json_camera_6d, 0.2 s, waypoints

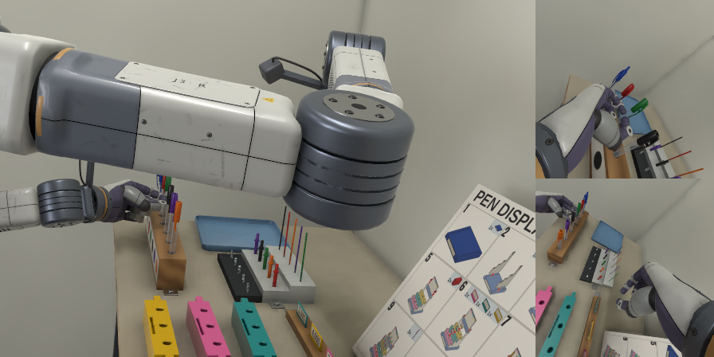R 71 15 1014, -13 96 23, 4 -23 97, 3, tips 15 34 124, 16 60 125, 6 44 74, -10 40 66, -21 39 60. L -182 47 1293, 92 24 31, 26 25 -93, 0, tips 18 -36 106, 18 -56 108, 7 -45 63, -10 -43 56, -22 -42 51. Camera 1245, 13 -96 -23
{"right": {"position": [0.071, 0.015, 1.014], "rotation": [-0.991, -0.136, 0.009, 0.040, -0.228, 0.973], "gripper": 0.003, "thumb": [0.015, 0.034, 0.124], "index": [0.016, 0.060, 0.125], "middle": [0.006, 0.044, 0.074], "ring": [-0.010, 0.040, 0.066], "little": [-0.021, 0.039, 0.060]}, "left": {"position": [-0.182, 0.047, 1.293], "rotation": [0.300, -0.939, -0.168, 0.256, 0.249, -0.934], "gripper": 0.000, "thumb": [0.018, -0.036, 0.106], "index": [0.018, -0.056, 0.108], "middle": [0.007, -0.045, 0.063], "ring": [-0.010, -0.043, 0.056], "little": [-0.022, -0.042, 0.051]}}

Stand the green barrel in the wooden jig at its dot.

{"right": {"position": [0.071, 0.015, 1.015], "rotation": [-0.991, -0.136, 0.009, 0.040, -0.228, 0.973], "gripper": 0.003, "thumb": [0.015, 0.034, 0.124], "index": [0.015, 0.060, 0.125], "middle": [0.006, 0.043, 0.074], "ring": [-0.010, 0.040, 0.066], "little": [-0.021, 0.039, 0.060]}, "left": {"position": [-0.184, 0.053, 1.295], "rotation": [0.300, -0.939, -0.169, 0.256, 0.249, -0.934], "gripper": 0.000, "thumb": [0.018, -0.042, 0.103], "index": [0.020, -0.050, 0.105], "middle": [0.007, -0.045, 0.063], "ring": [-0.010, -0.043, 0.056], "little": [-0.021, -0.042, 0.051]}}
